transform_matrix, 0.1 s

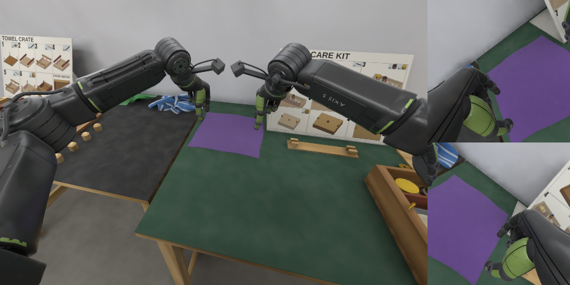R 616 -2 111, -1 9 -100, 100 6 -1, 31, tips 15 15 124, 15 78 125, 7 44 74, -10 40 66, -22 39 60. L 621 171 111, -2 -10 -99, -100 6 1, 31, tips 15 -15 124, 15 -79 125, 6 -43 74, -10 -40 66, -22 -39 60. Base. Camera 107 20 415, 76 17 -63, 22 -97 0
right matrix: -0.055 0.998 -0.013 0.616 0.994 0.056 0.094 -0.002 0.095 -0.008 -0.995 0.111; gripper: 0.031; thumb: 0.015 0.015 0.124; index: 0.015 0.078 0.125; middle: 0.007 0.044 0.074; ring: -0.010 0.040 0.066; little: -0.022 0.039 0.060
left matrix: -0.055 -0.998 -0.016 0.621 -0.993 0.056 -0.100 0.171 0.101 0.011 -0.995 0.111; gripper: 0.031; thumb: 0.015 -0.015 0.124; index: 0.015 -0.079 0.125; middle: 0.006 -0.043 0.074; ring: -0.010 -0.040 0.066; little: -0.022 -0.039 0.060
base: 0.000 0.000 0.000

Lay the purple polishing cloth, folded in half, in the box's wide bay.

right matrix: -0.054 0.999 -0.008 0.640 0.994 0.054 0.096 0.005 0.096 -0.003 -0.995 0.094; index: 0.015 0.079 0.125; middle: 0.007 0.044 0.075; ring: -0.010 0.040 0.067; little: -0.021 0.039 0.060
left matrix: -0.054 -0.998 -0.018 0.645 -0.993 0.056 -0.101 0.179 0.102 0.012 -0.995 0.093; index: 0.015 -0.078 0.125; little: -0.021 -0.039 0.060
